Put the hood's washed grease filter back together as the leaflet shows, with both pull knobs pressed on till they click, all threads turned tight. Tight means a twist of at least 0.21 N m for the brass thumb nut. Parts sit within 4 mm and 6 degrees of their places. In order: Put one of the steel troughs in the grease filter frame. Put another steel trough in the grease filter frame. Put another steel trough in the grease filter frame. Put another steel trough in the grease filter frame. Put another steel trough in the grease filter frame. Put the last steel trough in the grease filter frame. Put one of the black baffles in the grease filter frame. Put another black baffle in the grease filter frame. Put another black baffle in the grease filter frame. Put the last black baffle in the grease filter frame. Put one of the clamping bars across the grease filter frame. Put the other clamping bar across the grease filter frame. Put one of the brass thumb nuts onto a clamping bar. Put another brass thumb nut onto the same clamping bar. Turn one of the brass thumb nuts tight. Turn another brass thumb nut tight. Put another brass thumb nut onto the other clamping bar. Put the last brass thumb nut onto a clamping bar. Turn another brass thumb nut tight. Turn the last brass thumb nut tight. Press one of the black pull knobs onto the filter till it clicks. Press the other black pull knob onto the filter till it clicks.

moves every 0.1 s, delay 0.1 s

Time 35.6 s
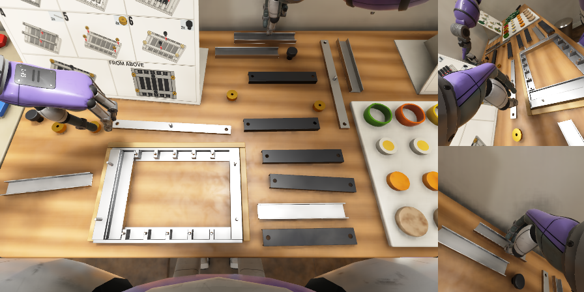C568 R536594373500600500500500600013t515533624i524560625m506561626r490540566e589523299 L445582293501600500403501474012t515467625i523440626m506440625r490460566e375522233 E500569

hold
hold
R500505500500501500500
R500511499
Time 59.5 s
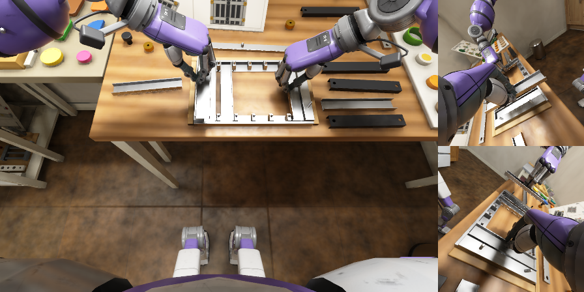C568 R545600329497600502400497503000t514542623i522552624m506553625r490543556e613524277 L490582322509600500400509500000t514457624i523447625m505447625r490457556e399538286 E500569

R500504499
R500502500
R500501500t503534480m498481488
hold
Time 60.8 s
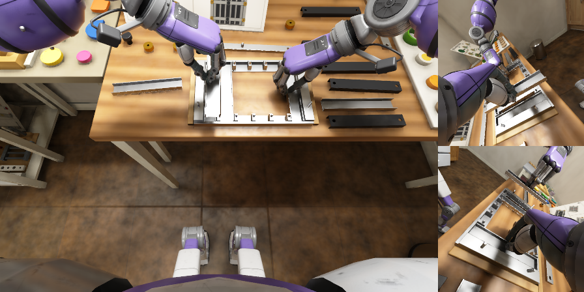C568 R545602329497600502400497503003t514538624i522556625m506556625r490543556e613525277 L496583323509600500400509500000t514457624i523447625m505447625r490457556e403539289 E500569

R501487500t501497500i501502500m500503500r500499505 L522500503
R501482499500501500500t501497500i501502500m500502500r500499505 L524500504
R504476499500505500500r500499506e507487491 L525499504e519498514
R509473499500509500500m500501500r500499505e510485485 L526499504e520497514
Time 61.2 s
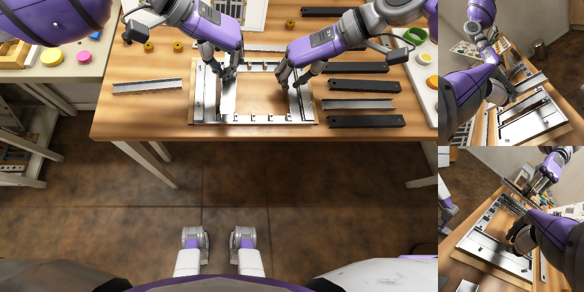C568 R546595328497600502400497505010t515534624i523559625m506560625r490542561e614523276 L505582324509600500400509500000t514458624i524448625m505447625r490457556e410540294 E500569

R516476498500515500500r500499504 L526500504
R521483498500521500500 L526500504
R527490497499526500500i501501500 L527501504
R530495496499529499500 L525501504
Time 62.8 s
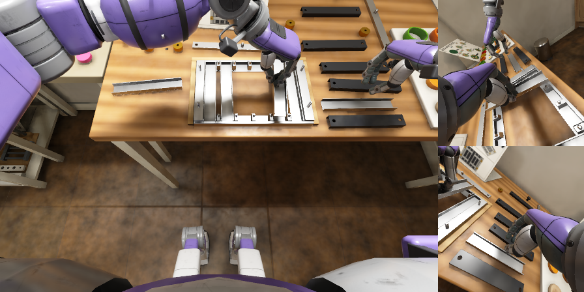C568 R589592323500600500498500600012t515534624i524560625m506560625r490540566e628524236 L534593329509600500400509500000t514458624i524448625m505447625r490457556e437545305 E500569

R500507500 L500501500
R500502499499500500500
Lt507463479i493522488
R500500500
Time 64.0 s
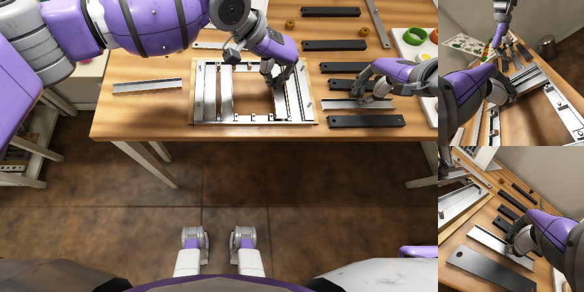C568 R589602323500600500500500600012t515534624i524560625m506560625r490540566e627525240 L534597329509600499401509492000t515458624i524448625m505447625r490457556e437547304 E500569

L500510500
Ri500500501 L500507500
Rm500501501 L500506500
L500504501
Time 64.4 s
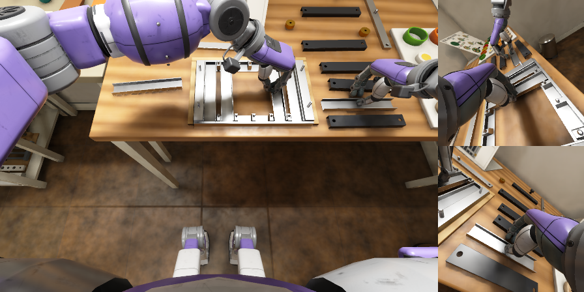C568 R589603323500600500500500600012t515534624i524561625m506560625r490540566e627525240 L534601329509600500401509492000t515458624i524448625m505447625r490457556e437549303 E500569

L500502500
L500501500
hold
hold
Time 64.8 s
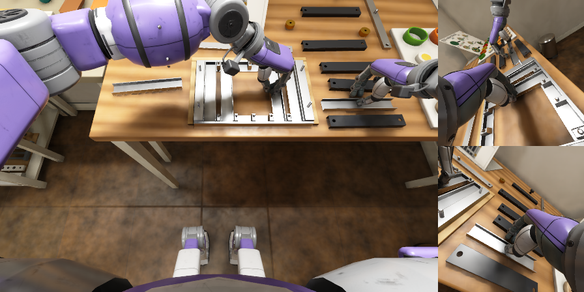C568 R590603323500600500500500600012t515534624i524560626m506560625r490540566e627525240 L534602329509600500401509492000t515458624i524448625m505447625r490457556e437550303 E500569

Rt500502500i500496499m500498500 Lt505471485i495517491m499514492
Rt500504501i500494500m500495500 Lt502490497i498506498m500505498
Rt500504500m500495500 Lt500501500i500499500m499500500
Rt500504500i500495500m500495500 Lt499501500i500499500m497499500
Rt500505500i500495500m500495500 Lt499501499i500498499m499498499
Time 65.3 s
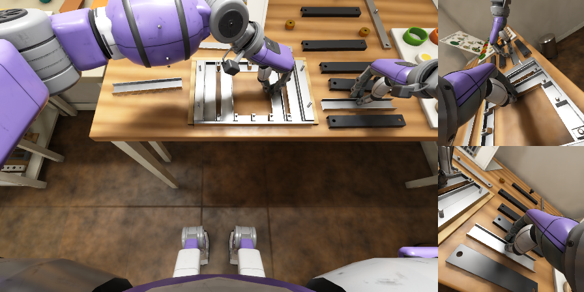C568 R590603323500600500500500600004t515537625i524556626m506556625r490540566e627525240 L534602329509600500401509492000t515460625i524447625m507446625r490457556e437550303 E500569

Rm500496500 Lt500501499i500498499m499498499
Rt501507498i499496498m500497498 Lt500506499i500494500m499494500r500501502
Rt503522490i496489495m499490494r500500498 Lt500507500i500494501m500494501r500501505
Rt505535480i495483491m498484489r500500497 Lt500505501m500496501r500501505
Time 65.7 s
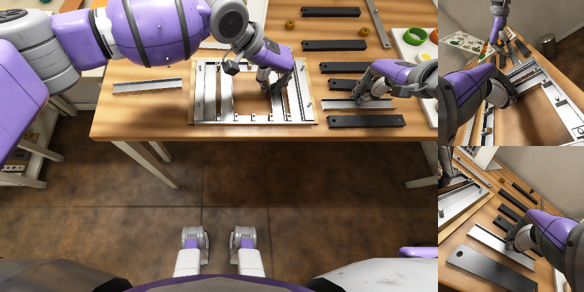C568 R590603323500600500500500600000t515538625i525552626m506553626r490540566e627525240 L534602329509600500401509492002t515461624i524445624m506444624r490457556e437550303 E500569

Rt506538477i495480489m498482488 Lm501499500r500501505
Ri495479489m498481488r500500497 L500499500r500501505
R500497500r500500497 L500497500t500499500r500501504
R500494500 L500494500r500501503
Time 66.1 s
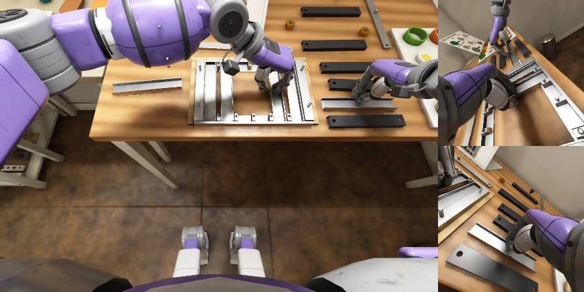C568 R590603323500600500500500600000t515541624i523552625m506552625r490540562e627525240 L534602329509600500401509492013t515467625i524440625m506439625r490459563e437550303 E500569

R500489500i494480490m498481489r500501497 L500488500
R499485500 L499483500
R497478500500498500500 L494478500500497500500
R493472501500495500500m498481488r500501498 L488474501500493500500e485482502
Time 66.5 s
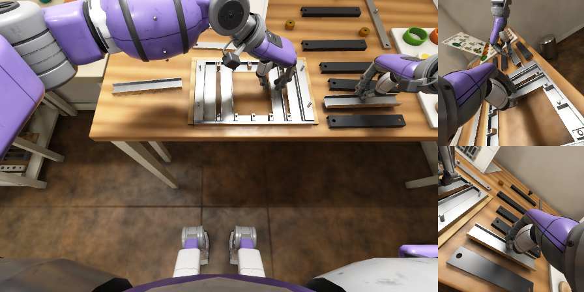C568 R590599323500600500500500600000t515541623i524552625m506552625r490541559e627524239 L534598329509600500401509492012t515467625i524440625m506439625r490460566e437547304 E500569

R486473501500490500500 L479476502500488501500
R479479501500485500500 L469481503500482501500
R470486503500479501500 L460488503499477501500
R463490504500473501500 L453493504499473502500
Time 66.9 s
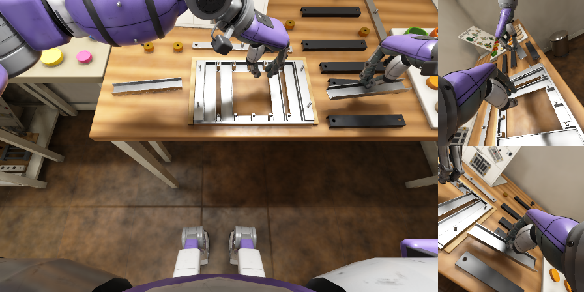C568 R584588324500600500485500599000t515541623i524552625m506552625r490542557e627524238 L525587330508600502404508474012t515467625i524440625m506439625r490460566e427541303 E500569

R460495504500471501500 L451497504499471502500
R459499503501470501500 L451500504499471501500
R457500504501469501500 L450500505499471501500
R457499504500469501500e489492538 L450500505498471502500e472497479
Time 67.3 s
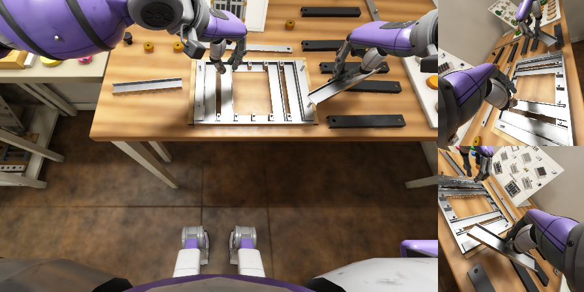C568 R567585325499600500445499584000t515541623i524552625m506552625r490542557e626522248 L504585332505600503423506436012t515467625i524440625m506439625r490460566e410540294 E500569

R457500504500469501500e486491541 L449501505498470502500e475495480
R458500504500470501500 L450501505498471502500
R457500504500469501500 L449500505498471502500
R458500504500469501500 L450500505499471501500
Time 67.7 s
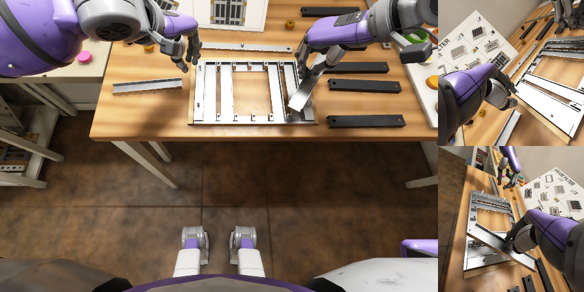C568 R548585327498600499413498550000t515542623i524552625m506552625r490542557e620519265 L481585334502600502458503409012t515467625i524440625m506439625r490460566e399539285 E500569

R460503503500471501500 L454504504499473501500
R461507503500472501500 L457508504498475501500
R470513503500478501500t505536479r500501499 L467515503498481501500e492500490
R480519502500485501500e479510522 L477519502499487501500
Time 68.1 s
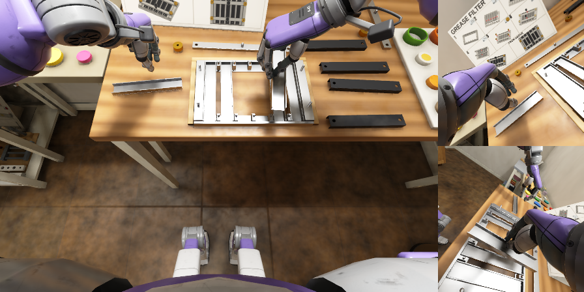C568 R530586328497600498400497508000t515542623i524552625m506552625r490542557e608521283 L461587336500600501498501400012t515467625i524440625m506439625r490460566e392539277 E500569

R490517501500493500500 L489517501500494500500
R496513500500497500500 L496512500500498500500
L500506500
R501502500
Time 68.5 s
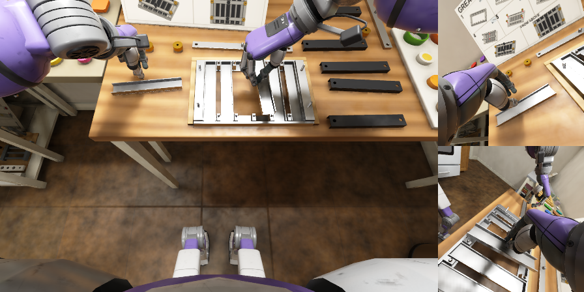C568 R524593329497600497400497493000t515541623i524552625m506552625r490543556e602525289 L454593337500600500510500401012t515467625i524440625m506439625r490460566e390540275 E500569

hold
L500500500
R500500500 L500501500
R500500500500502500500 L499505500500499500500
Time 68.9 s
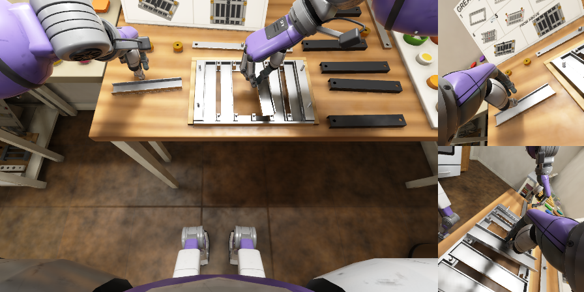C568 R524594329497600497400497493000t515541623i524552625m506552625r490543556e602525289 L455594337500600500510500401012t515467625i524440625m506439625r490460566e391540275 E500569

R500501500501503500500 L499510501
R501502500501505500500 L499515501
R501505500501506500500 L500517500
R500509500501505500500 L500515500
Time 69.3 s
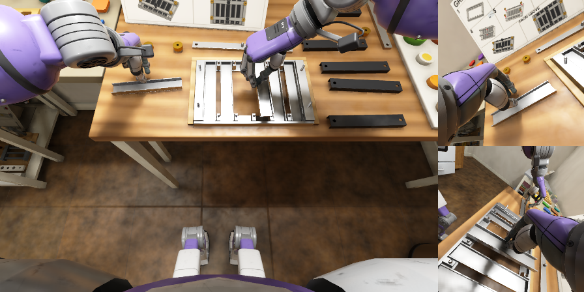C568 R524594329497600498400497499000t515541623i524552625m506552625r490543556e603525288 L454599337500600500511500401012t515467625i524440625m506439625r490460566e391542275 E500569

R500512500 L500509500
R500512500500501500500
R500511500
R500508500
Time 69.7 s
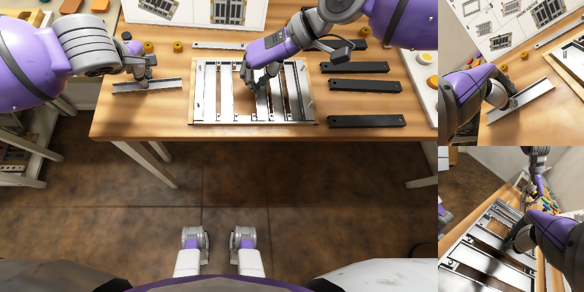C568 R524599329497600499400497502000t515541623i524552625m506552625r490543556e603527288 L454603337500600500511500401012t515467625i524440625m506439625r490460566e391544274 E500569

R500506500
R500504500
R500502500
hold
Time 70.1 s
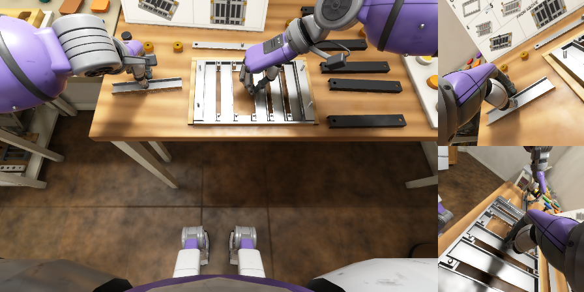C568 R524602329497600499400497502000t515541623i524552625m506552625r490543556e603528288 L454603337500600500511500401012t515467625i524440625m506439625r490460566e391544274 E500569

hold
Rt502519492i497489496m499490495 Lt500494500i500505500m500504501
Rt501500500i500499500m500499500
Rt500499500i500501500m500501500 Lt500494500i500506500m500505500
Rt500499500i500502500m501502500 Lt500494500i500506500m500506500
Rt500499499i500502499m500502499 Lm500506500
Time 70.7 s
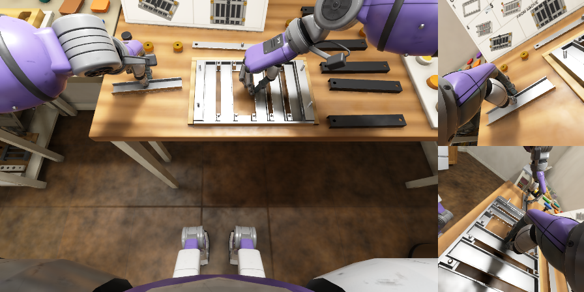C568 R524602329497600499400497502000t515539624i524553626m506553626r490543556e603528288 L454603337500600500511500401002t515461625i524445626m506443626r490460566e392544274 E500569

Rt500498500i500503500m500503500 Lt501497499i499502499m500501499
Rt500494500i500506500m500506500r500498504 Lt502482492i497508496m499506495r500500499
Rt500493501r500497506 Lt504467483i496515492m498513491r500500497
Rt501492501r500497507 Lt506460476i495521490m498518489
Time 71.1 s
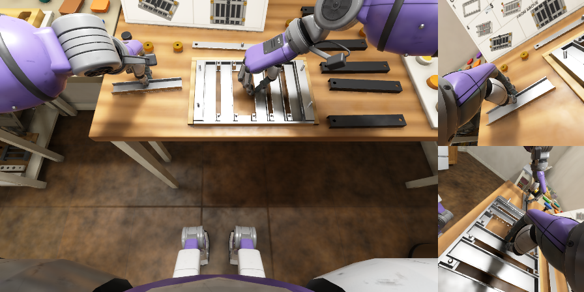C568 R524602329497600499400497502004t515538624i524557626m506557625r490543556e603528288 L454602337500600500511500401000t515459625i524447626m506446625r490460565e391544274 E500569

Rt501493501r500499506 Li494520490m500519489r500500497
R500500500r500500504 L500499500r500500497
R500497500 L500497500
R500493500r500500501 L500492501r500500497
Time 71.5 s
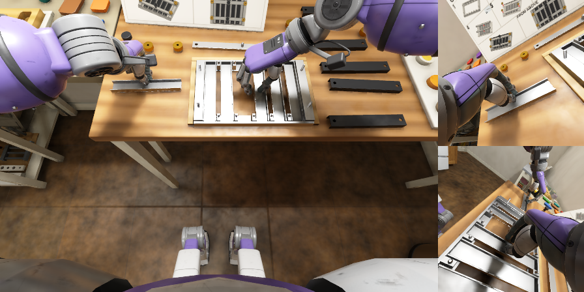C568 R524602329497600499400497502015t515531624i523560626m506560625r490540565e603528288 L454603337500600500511500401000t514457624i525448625m505446625r490460561e391544274 E500569

R500488501t500502500r500500501 L500488500
R502483501500501500500t500504500e503488498 L501482499r500499497
R505477500500503500500 L504476500500502500500
R511475500500507500500 L508473499500506500500e499486504
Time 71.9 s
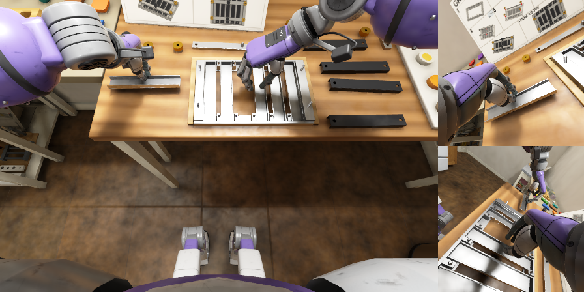C568 R525597329497600499400497503015t515531625i523560626m506560625r490540566e604525287 L454597337500600500511500401000t514457624i525448625m505446625r490459558e391542274 E500569

R518478501500511500500 L515475498500511500500r500499499
R525483502500516499500 L522480497500517500500
R532488502499520499500 L528487497500521500500
R537493502500524500500 L533492496500525499500i493520489r500499499
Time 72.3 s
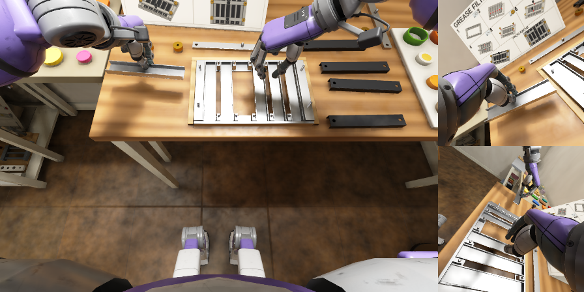C568 R532587330497600500402497519013t516533625i523560626m506560625r490540566e610520280 L460587336500600500495500400000t514457624i525448625m505446625r490458557e391537277 E500569

R541497502500526500500e522494465 L536496496500528499500
R541499502500526499500 L537498495500529499500
R541500503500526499500 L538500495500529499500
R542501503499526499500 L538501496500529499500
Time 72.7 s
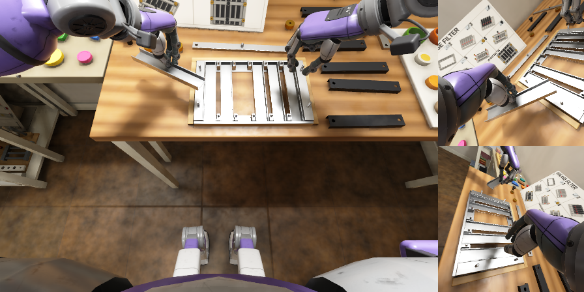C568 R549586331498600501417498555013t516533625i523560626m506560625r490540566e619518266 L476585335501600500455501411000t514457624i525448625m505446625r490457556e395538282 E500569

R543500503499527499500 L539500496500529499500
R542500503500527499500 L538500496500529499500e520497520
R542499503500528500500 L538500495500530499500
R543500502500528500500 L538499495500530499500
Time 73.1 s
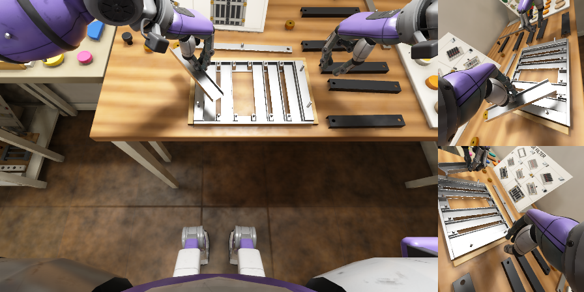C568 R568586332499600501445499583013t516533625i523560626m506560625r490540566e625520253 L493585333502600500421501439000t514457624i525448625m505446625r490457556e403538290 E500569

R543500503500527499500 L539500496500530499500
R541503503499526499500 L538502496500529498500
R537507503499524499500 L536504496500528499500
R529512502500519499500 L530510496500523499500
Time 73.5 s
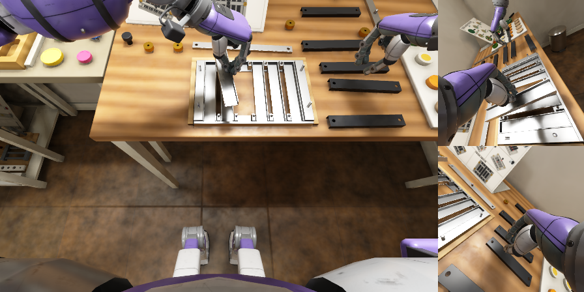C568 R587586333499600500483499599013t516533625i523560626m506560625r490540566e627522245 L510585330503600498402503480000t514457624i525448625m505446625r490457556e417538299 E500569

R521516501500513500500 L522517497500517499500
R512517500500507500500 L512519499500510500500
R504513500500503499500 L505514500
R501508500 L501509500501501500500
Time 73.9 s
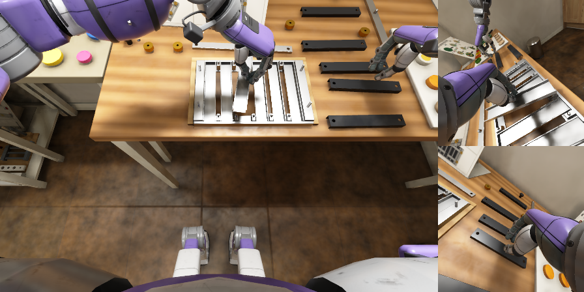C568 R596592333499600500504500600013t516533625i523560626m506560625r490540566e627523243 L520592329503600497400503507000t514457624i525448625m505446625r490457556e428543303 E500569

hold
L500501499500500500500
hold
hold
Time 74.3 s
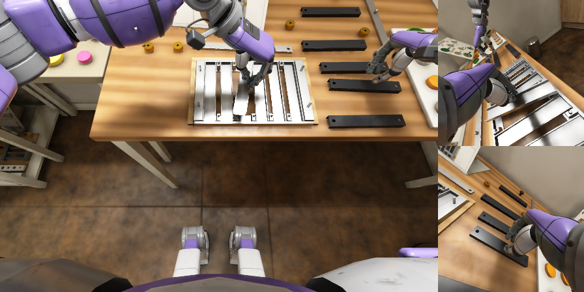C568 R597594333500600500505500600013t516533625i523560626m506560625r490540566e627523244 L520594329503600498400503508000t514457624i525448625m505446625r490457556e429545302 E500569

R499501500t499495500i500506500m500505500 L500500500500499500500
R499503500t499490500i500511500m500511500 L500500501500497500500e497496501
R500506500t500489500i500512500m500512500 L499500501501493500500
R500508500t500492500e500498505 L499499500501491500500
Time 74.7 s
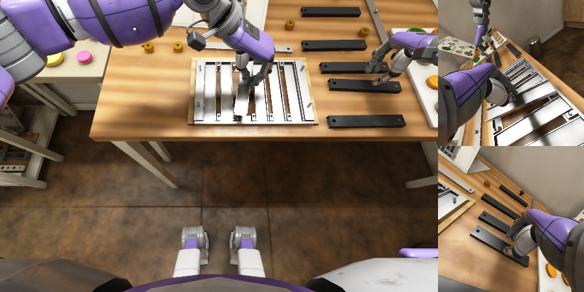C568 R597595333500600500505500600027t515526625i523568626m506568625r490540566e627523244 L520594329503600498400503504000t514457624i525448625m505446625r490457556e429544302 E500569

R500509500 L499501500501491500500
R500510501 L499504500501491500500
R500511500 L500506500t508462477i494521489
R500509500 L500506500500498500500
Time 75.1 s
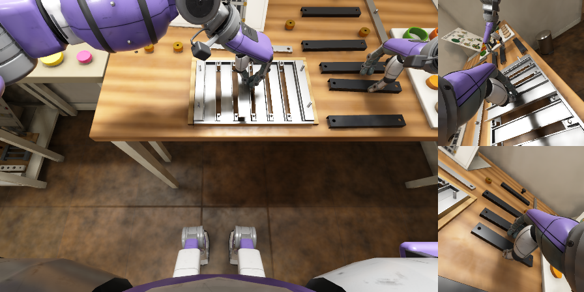C568 R596599334500600500505500600038t515521625i523573626m506573625r490540566e626523246 L520595329503600500400503491000t514457624i524448625m505446625r490457556e426543302 E500569

R500506500
R500505500
R500504500
R500503500
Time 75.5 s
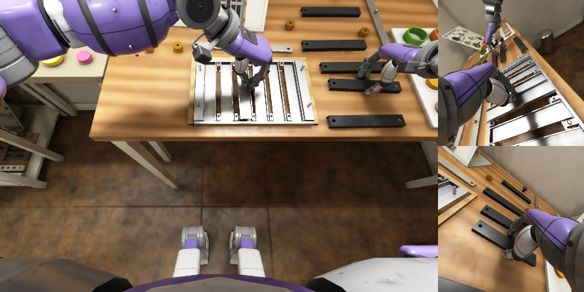C568 R597602334500600500505500600038t515521625i523573626m506573625r490540566e626524247 L520596329503600500401503490000t514457624i523448625m505446625r490457556e426544302 E500569

hold
hold
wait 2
L501501500500501500500
L501503500499503500500
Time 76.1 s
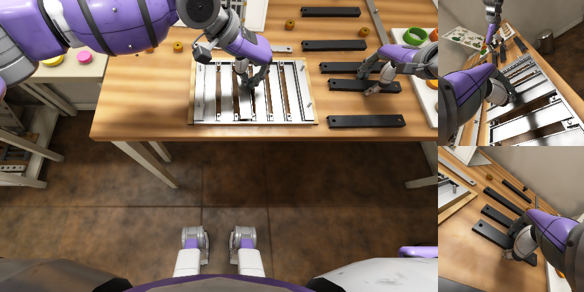C568 R597603334500600500505500600038t515521625i523573626m506573625r490540566e626524248 L520596329503600500401503490000t514457624i523447625m505446625r490457556e426544301 E500569

L500505500
L500507500
L500508500500501500500
L500507500t507463477m499518489
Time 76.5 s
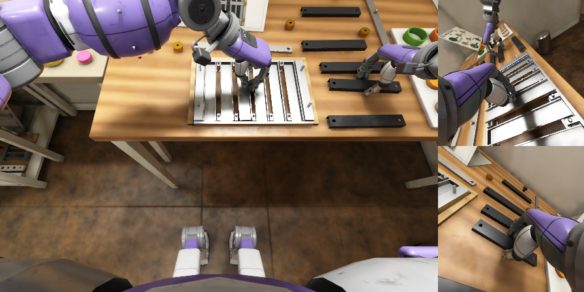C568 R597603334500600500505500600038t515521625i523573626m506573625r490540566e626524248 L520599329503600499400503493000t514457624i523448625m505446625r490457556e427545301 E500569

L500506500
L500505500
L500504500t506463478m498517490
L499503500
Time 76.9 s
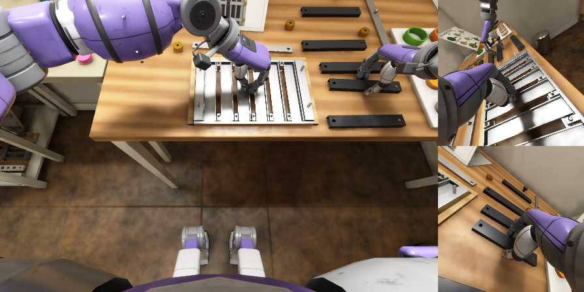C568 R597603334500600500505500600038t515521625i523573626m506573625r490540566e626524248 L520601329503600499400503494000t514457624i523448625m507446624r490457556e427547301 E500569

hold
L500503501
hold
L500503500
hold
Rt500505500i500496500m500497500 Lt505470485i497516492m499513493
Rt500507500i500494500m500495500 Lt501489496i499506498m500504498
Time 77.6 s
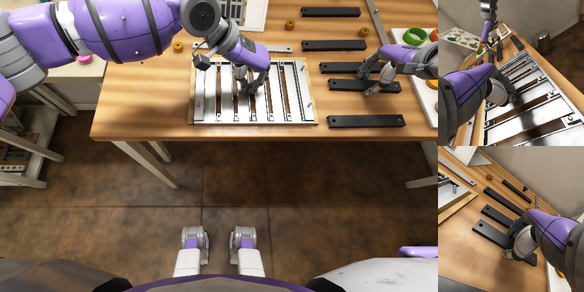C568 R597603334500600500505500600038t515521625i523573626m506573625r490540566e626524248 L520601329504600499400504494000t514458624i523448625m506447624r490457556e427547301 E500569

Ri500494500m500495500 L499503500t500501500i501500500m500499500
R500500500t500505500i500494500m500495500 L498503500t500501500i501499500
Rt500500499i500499500m500495500 L497503500t500501500i500498500m500498500
Rt500505499i500496499m500498499 Lt500502499i500498499m500497500
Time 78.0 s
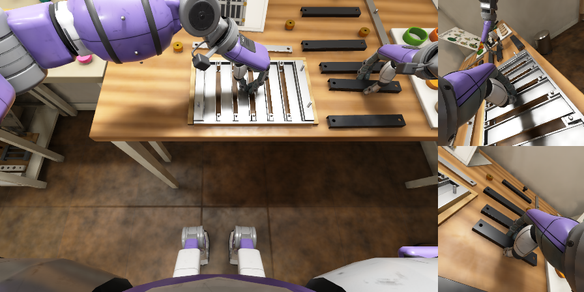C568 R596603334500600500505500600027t515525625i524567626m506568626r490540566e626524248 L520601329504600499400504494000t514459624i523445626m506445624r490457556e427547301 E500569

Rt501514497i499493498m500496498r500500498 L497503499t500507499i500495499m500494500r500501502
Rt502522494i499490497m500493497r500500497 L497502499t500509500i501494499m500492501r500501505
Rt502524493i499489497m500491497 L498501500t501509501i501494500m500491502r500503506
Ri498488497m500490497r500500497 L499500500t501506501m500492502r500502506
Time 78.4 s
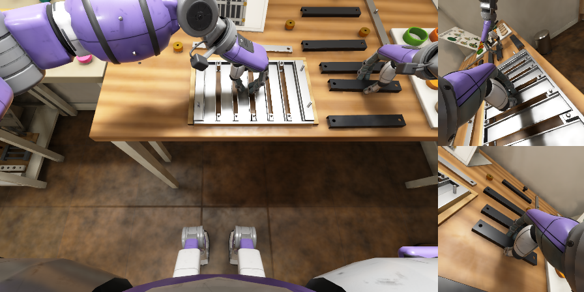C568 R597603334500600500505500600025t515527624i524567626m506567625r490540564e626524248 L519601329503600499400503494010t514465623i523440624m506441623r490458559e426547301 E500569

Rt503522493m499490496r500500497 L500498500t501502501m500497502r500501506
R500497500 L501496500t501494499i500502500m500502500r500500503
R500494500r500501497 L501493500t501485495i499506498m500507498r500499498
R500489500 L500489500t502480493i499509497m500509496r500500497
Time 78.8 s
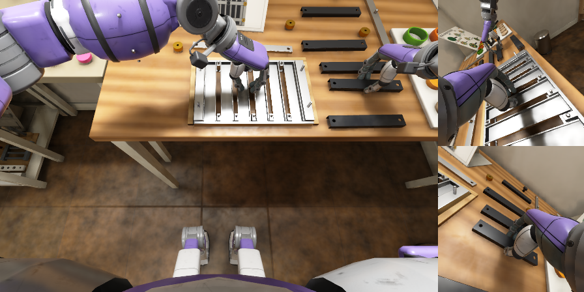C568 R596602333500600500505500600025t515527624i523567626m506567625r490540561e626524247 L519600329503600499400503494009t515464623i523440625m506439624r490460565e426546301 E500569

R499483500 L499486500t501488495i499506498r500500497
R496476500500498500500i499487496r500501497 L498483501t499512504i501495502m500496502r500501503
R490472500500495501500 L496481503t499514505i501496502m500495503r500500504
R480473499500490500500 L493481506m500495503
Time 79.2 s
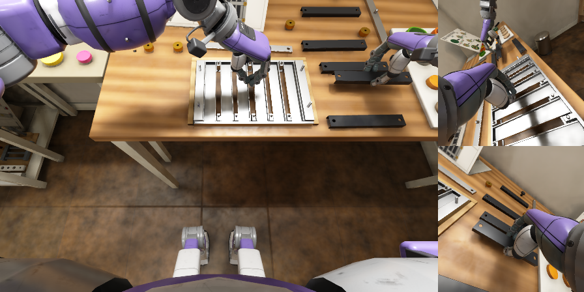C568 R595593334500600500503500600025t515527624i523567626m506567625r490542557e627523245 L519593330503600499400503494001t516458621i523442624m506443623r490460564e426544301 E500569

R470479498500486500500 L490483509500501500500e495488501
R460487498500481500500 L487485512500502500500
R452492499500477500500 L485488515500502501500
R447497498499474500500 L482491518500502501500
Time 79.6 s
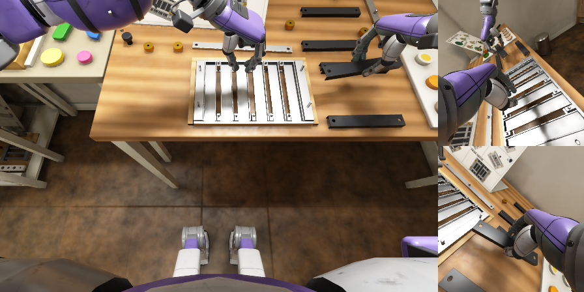C568 R580585333500600500479500598025t515527624i524567626m506567625r490542556e626522246 L514586334503600499400503495012t515466624i524440625m506440625r490460566e423539302 E500569

R445499498499473500500e492490530 L479492520
R444500497500473501500e487489535 L476495522500502501500
R444499497500473501500 L476498523501503501500
R445500497500473500500 L476499523501503501500
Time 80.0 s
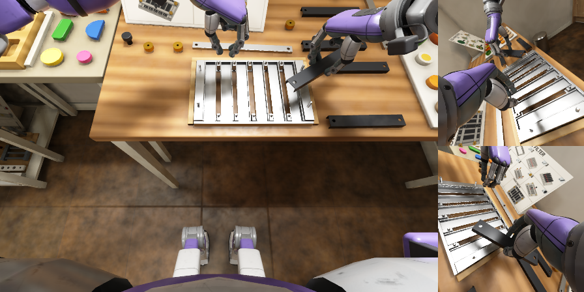C568 R556585332500600500442500581025t515527624i524567626m506567625r490542556e623518259 L504583343502600499400502499012t515466624i524440625m506440625r490460566e421537301 E500569

R446500497500473500500 L477500522500502501500
R446500497500473501500e475494539 L479500520500502501500
R446500498500474501500e471495539 L482501517
R446500498500474501500e468500538 L486500513501501501500
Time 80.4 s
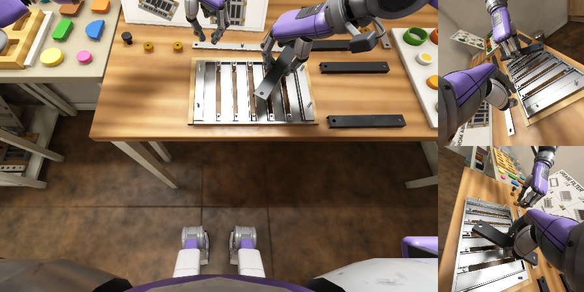C568 R532585330500600500414500550025t515527624i524567626m506567625r490542556e613515276 L494583352501600499400501502012t515466624i524440625m506440625r490460566e422537301 E500569

R447501498500474501500e465505536 L489499510
R451506497500476500500e462510534 L493500507500501500500
R457510498500479500500e465513528 L496500505
R467518498500484501500e471517521 L498501502
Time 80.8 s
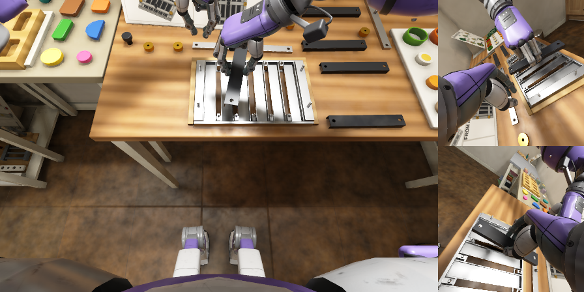C568 R510586330501600500401501515025t515527624i524567626m506567625r490542556e598516293 L490583357501600500400501504012t515466624i524440625m506440625r490460566e423537302 E500569

R478522499500489501500
R489519499501494500500
R496514499
R499507500
